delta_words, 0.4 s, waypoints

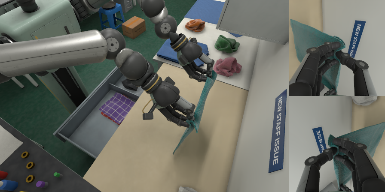R 118 433 225, 69 61 -38, -52 79 32, 1, tips 0 -8 143, 23 0 143, 0 11 146, -23 0 143. L 218 434 405, 68 62 -40, 55 -79 -29, 1, tips 0 6 142, 23 -1 143, 0 -12 147, -23 0 143. Base. Camera 1592, -4 81 59, 100 4 0

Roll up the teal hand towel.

R right 0 close 1t500518490i500498499m500485495r500497498 L right 0 tipaway 0 close 1t500484491i500503499m500515494r500503498 B500500500
